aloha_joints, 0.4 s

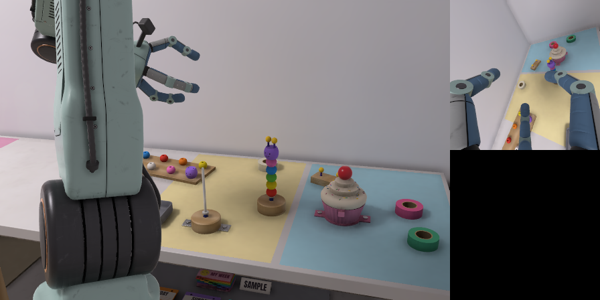R joints -57 4 118 -72 87 -76, 372 160 274, 66 -62 -41, -59 -9 -81, 82, tips 0 -55 146, 40 23 147, -40 23 147. Torso joints 161. Base. Camera -338 -360 475, 79 49 -37, 51 -86 -4
[-0.995, 0.076, 2.068, -1.264, 1.526, -1.330, 0.57, 0.000, -0.055, 0.146, 0.040, 0.023, 0.147, -0.040, 0.023, 0.147, 0.161, 0.000, 0.000, 0.000]

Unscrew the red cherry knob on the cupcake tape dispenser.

[-0.804, -0.027, 1.993, -1.188, 1.324, -0.909, 0.45, 0.000, -0.041, 0.146, 0.034, 0.020, 0.147, -0.034, 0.020, 0.147, 0.161, 0.000, 0.000, 0.000]
